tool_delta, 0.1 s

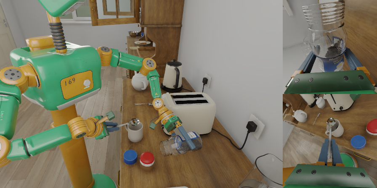R -111 483 555, 38 59 71, 40 59 -70, 10. L 196 529 476, 49 48 -72, -15 87 47, 73. Camera 1419, 0 49 87, 100 -1 0

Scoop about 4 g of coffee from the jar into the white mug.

R487525480488512486491 L500499499500500500490
